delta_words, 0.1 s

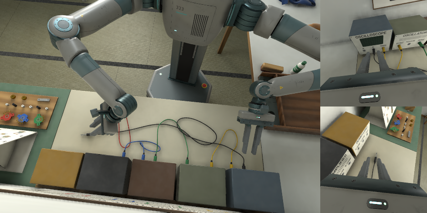R -287 821 254, -64 76 -11, -17 0 99, 28. L 380 814 162, -9 57 -81, -99 0 11, 28. Camera 925, 1 91 41, 100 -1 0

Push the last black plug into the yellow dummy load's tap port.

R left 21 down 38 away 4 cw 5 tipright 1 L right 0
